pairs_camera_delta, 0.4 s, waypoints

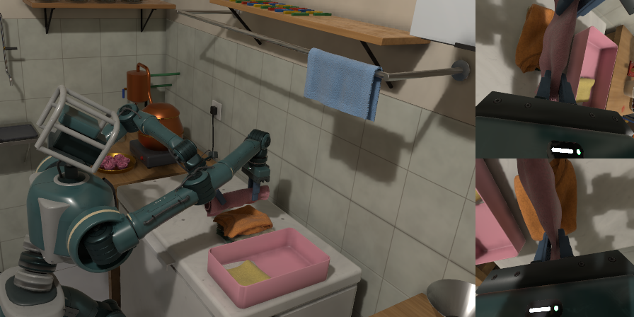R 53 129 1711, -9 92 37, -49 -37 79, 16. L -58 142 1647, 54 79 29, 50 -2 -87, 16. Base. Camera 927, 8 -92 -39

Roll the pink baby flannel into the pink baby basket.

R: position x=+0 y=+0 z=+0 rotation rx=+0.1 ry=-0.1 rz=-0.1 grip=-2 | L: position x=+0 y=+0 z=+0 grip=-1 | base forward=+0 left=-16 turn_left=+0.1
